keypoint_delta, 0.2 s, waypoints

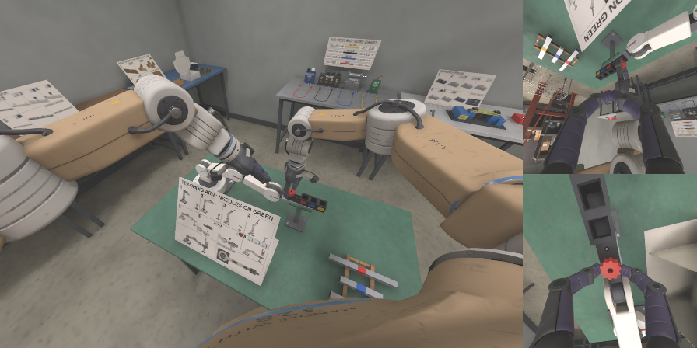R 121 555 440, 1 100 1, -65 1 -76, 22, tips 0 -19 145, 0 20 146. L 13 364 343, 55 80 22, -40 3 91, 0, tips 0 8 146, 0 -1 145. Base. Camera 761, 0 72 70, 100 0 0

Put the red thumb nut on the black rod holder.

R502500500500501464499500533t500528486i500457474 L500500500t500471481i500537470 B500500500
